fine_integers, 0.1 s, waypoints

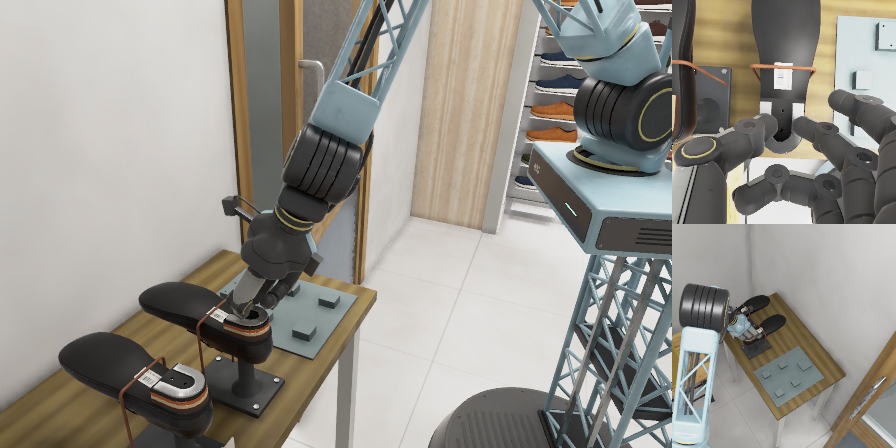R 693 305 194, 42 -15 -90, -33 -94 0, 14, tips 0 -19 176, 30 51 178, 0 19 178, -30 -25 119. Camera 514 920 648, 7 -89 -45, -100 -9 3
69346,30487,19442,29435,-5019,6858,1427,0,-1864,17580,3034,5070,17819,0,1893,17829,-3034,-2522,11887

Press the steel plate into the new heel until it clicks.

69283,30449,18490,29381,-4997,6795,1476,0,-1846,17584,3034,5120,17790,0,1878,17834,-3034,-2526,11928
